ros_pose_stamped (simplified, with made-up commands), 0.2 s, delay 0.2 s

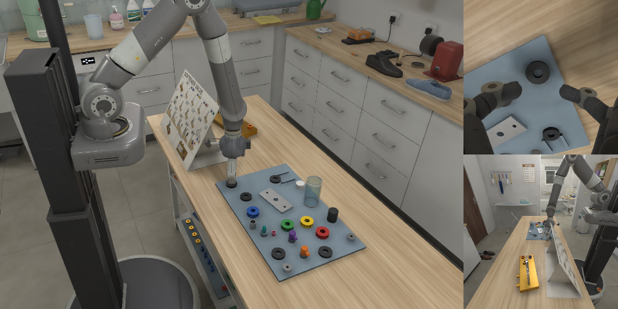R 465 74 57, 0 0 -100, 24 97 0, 52, tips 0 -39 161, 30 122 159, 0 37 163, -30 122 159. Base. Camera 268 -1061 936, 14 81 -57, 99 -17 0
pose: {position: {x: 0.4648, y: 0.0737, z: 0.0573}, orientation: {x: 0.120, y: 0.993, z: 0.000, w: 0.002}}
gripper: {position: 0.0520}
thumb: {thumb_x: 0.0000, thumb_y: -0.0386, thumb_z: 0.1610}
index: {index_x: 0.0303, index_y: 0.1224, index_z: 0.1591}
middle: {middle_x: 0.0000, middle_y: 0.0366, middle_z: 0.1629}
ring: {ring_x: -0.0303, ring_y: 0.1223, ring_z: 0.1592}
base: {forward: 0.0000, left: 0.0000, turn_left: 0.000}

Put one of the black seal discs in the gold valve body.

pose: {position: {x: 0.4564, y: 0.0724, z: 0.0528}, orientation: {x: 0.124, y: 0.992, z: 0.004, w: 0.001}}
gripper: {position: 0.0517}
index: {index_x: 0.0303, index_y: 0.1255, index_z: 0.1560}
middle: {middle_x: 0.0000, middle_y: 0.0370, middle_z: 0.1627}
ring: {ring_x: -0.0303, ring_y: 0.1255, ring_z: 0.1560}
